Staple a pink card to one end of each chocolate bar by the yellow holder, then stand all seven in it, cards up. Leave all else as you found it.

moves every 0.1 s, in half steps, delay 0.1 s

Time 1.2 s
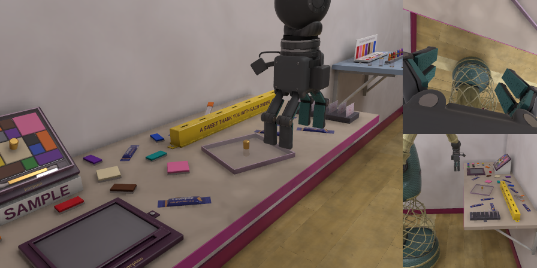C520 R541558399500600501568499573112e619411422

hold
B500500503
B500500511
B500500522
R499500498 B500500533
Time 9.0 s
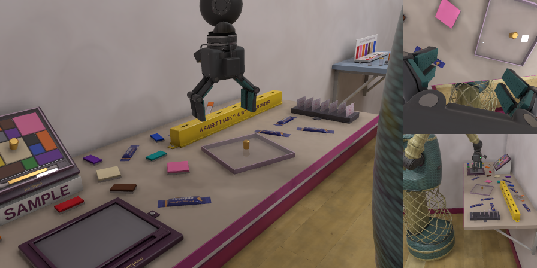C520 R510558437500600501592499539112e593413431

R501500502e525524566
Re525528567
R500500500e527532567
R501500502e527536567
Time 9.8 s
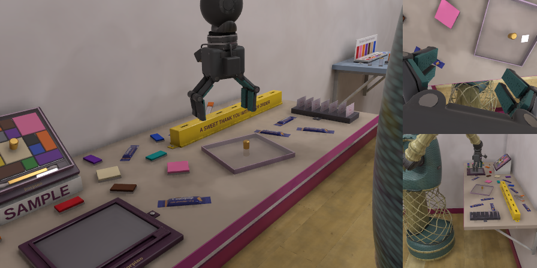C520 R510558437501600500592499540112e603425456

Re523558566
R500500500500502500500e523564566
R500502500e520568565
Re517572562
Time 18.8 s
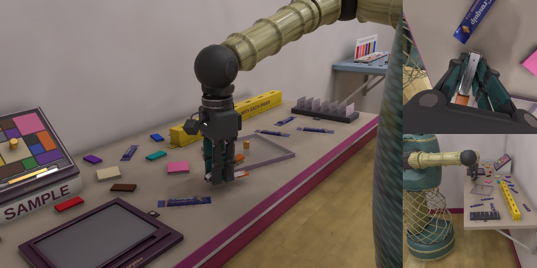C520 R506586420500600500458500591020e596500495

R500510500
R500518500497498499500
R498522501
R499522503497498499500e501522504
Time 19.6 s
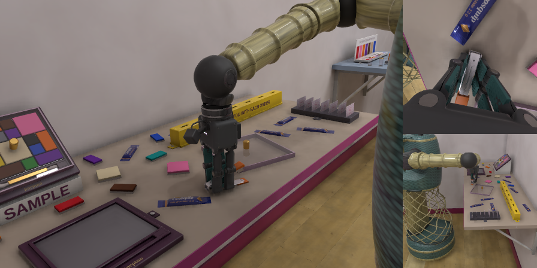C520 R506592420501600498457502590022e596504495

hold
hold
hold
R499496498
R499474498
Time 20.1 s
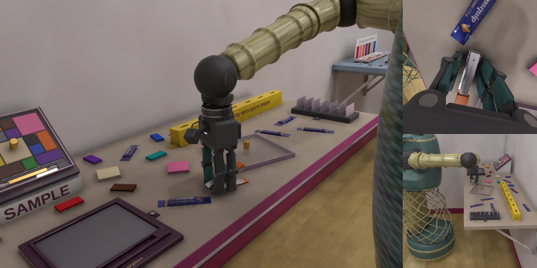C520 R506592420501600498457502590038e596504496

R499452498e503474497
R492444494500504500500e501474497
R483450489500510500500e489474491
R473470484500514500500e476480487
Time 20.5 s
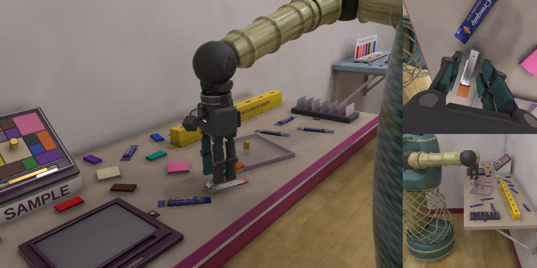C520 R505583419501600498458502591038e597499495

R467490478500518500500e467490484
R462500477502520499500e460498482
R460504476502520499500e454500478
R457508473503524501500e451500475
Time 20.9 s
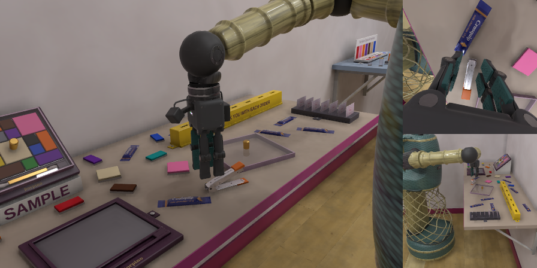C520 R498580415501600499470502595038e590496491

R454510469503526501500e448500471
R454512469501524502500e450506473
R460514476501520502500e461506478
R478510486500512500500e479504488
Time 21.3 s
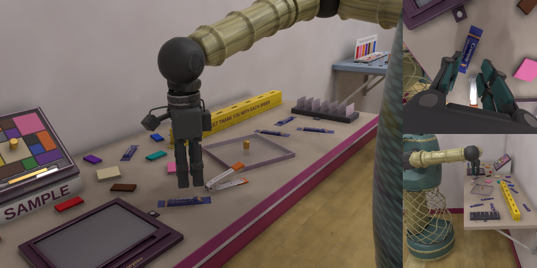C520 R489582409500600500487500599038e579497486

R494502496500504500500e492500494
hold
hold
R501520497501500502500
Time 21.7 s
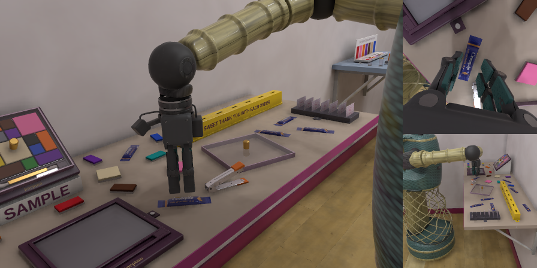C520 R486583407500600500493500600038e576497484

R505540496e496522501
R505546496e497530503
R502538499e496524501
R499520498
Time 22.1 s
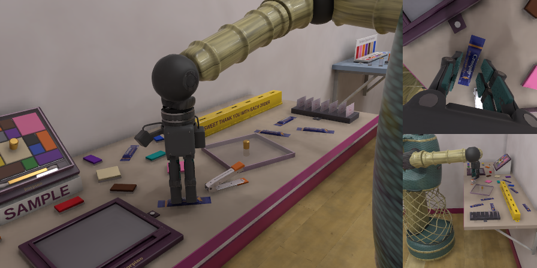C520 R486590407500600500493500600038e575501484

R499506498500500500486
hold
hold
R501500502
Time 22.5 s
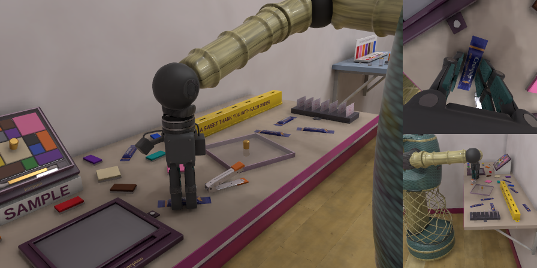C520 R486592407500600500493500600026e574502484

hold
hold
R500496500
R503474501
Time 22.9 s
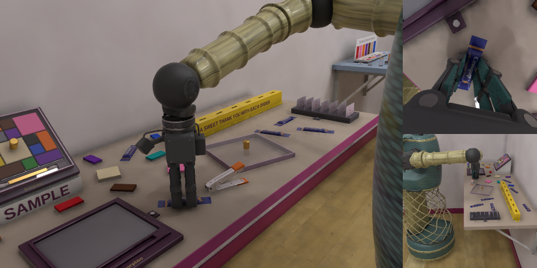C520 R486592407500600500493500600026e575502484

R510448505500498500500e517472507
R534424518500494500500e543460519
R560416534500488500500e573456534
R582426548500484500500e597456543
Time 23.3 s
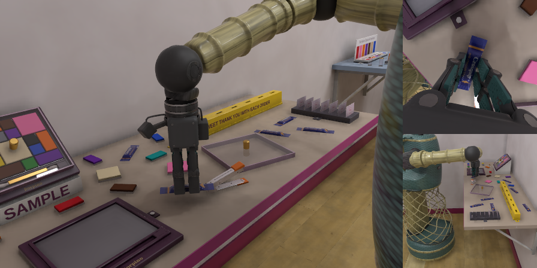C520 R490582409500600500491500600026e579497486

R595446556500480500500e611470546
R593468555500480500500e607484541
R583488550499484498500e594494533
R564498537499488498500e571500522
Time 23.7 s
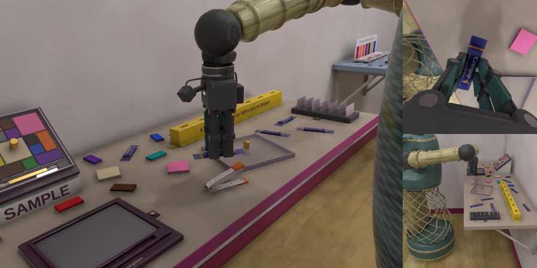C520 R508570419498600500477499597026e601490495

R547504526501490497500e552502516
R556512534501488497500e563508518
R574522544501486497500e586514523
R582548548499484498500e593532525
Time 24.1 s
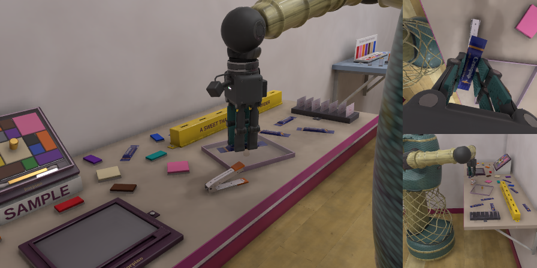C520 R521571427499600500469499595026e616490499

R572570543500484500500e579544520
R545568527500490500500e549542513
R524554513e521528506
R508528506501498497500e503514503
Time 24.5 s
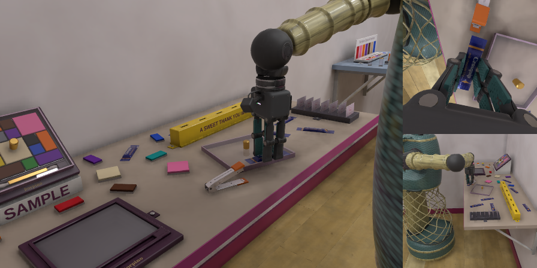C520 R536583436499600500459500591026e633499504

hold
hold
R499500498
R499502496501500502500
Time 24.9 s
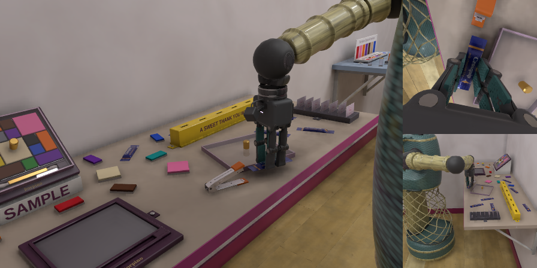C520 R537586436500600500458500591026e634500504

R490510491498500505500
R483516482494498508500
R478518480496498508500
R475516481498498507500e478520499
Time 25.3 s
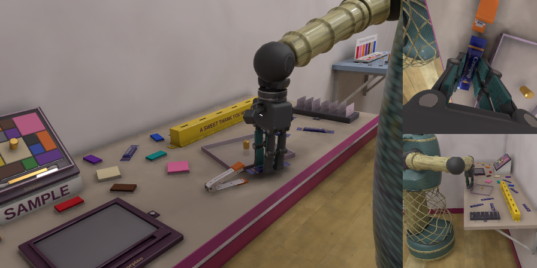C520 R535588435496600498458500591026e633503504

R475510483e479516501
R482506489500500500500
R488502496
R495502498500500500512
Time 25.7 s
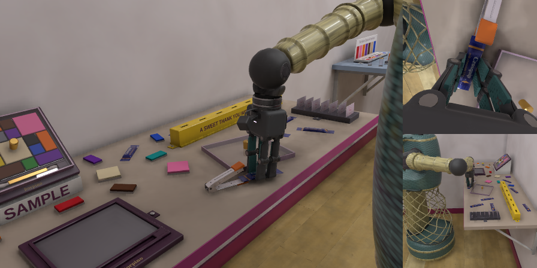C520 R530591431494600497457500590026e628505504

hold
hold
hold
hold
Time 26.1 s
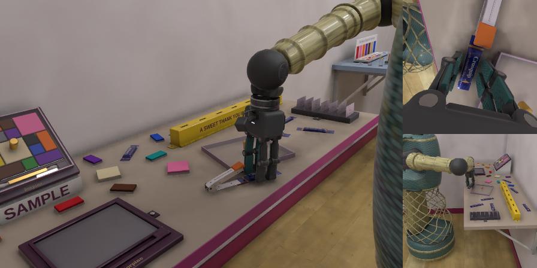C520 R530591431494600497457500590038e627505504

hold
R500496500
R502476499
R506456504e514474497
R523450524500498500500e545476501
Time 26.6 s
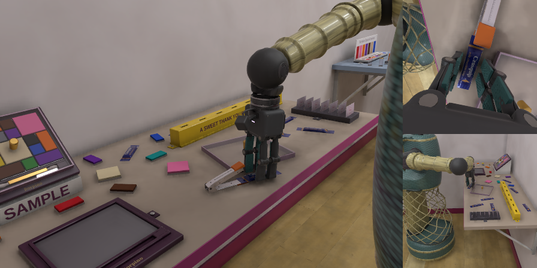C520 R530589431494600497457500590038e627504504

R546458548499494498478e577476503
R565462571499492498500e609476503
R576466580501490497500e625484500
R580468587501490497500e631488493
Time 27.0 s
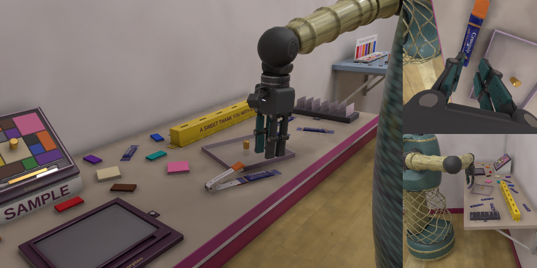C520 R539580441494600497454500589018e643498504

R581476588501490497500e629496487
R584480590501490497500e626498480
R583482588503490497500e616500475
R581484588503490497500e609504471
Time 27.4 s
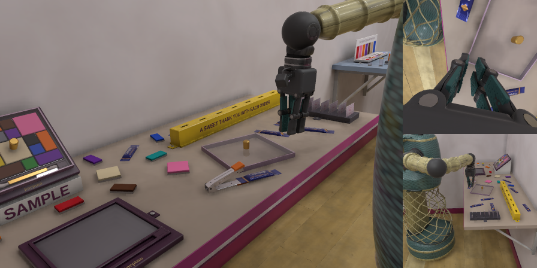C520 R556574459495600497447500585016e671497501

R575488582501492497500e600504470
R557494563501494497500e570506476
R540496543501494497500
R535496541
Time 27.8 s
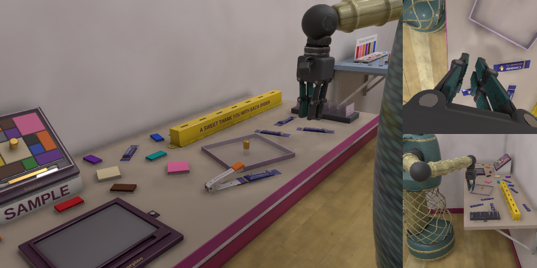C520 R572571476496600498442500581016e693498495

R542494547502496499500
R560496564502492499500e564512472
R576496580501490497500e571516465
R583498588501490497500e576518461
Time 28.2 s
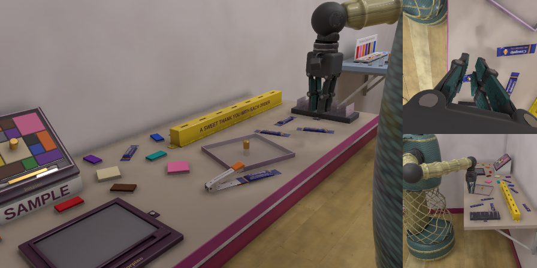C520 R584570489497600498438499578016e708500488

R584500590503490497500e569516461
R584504590503490497500e559512463
R582508590501490497500e553512465
R581510588501490497500e545514470
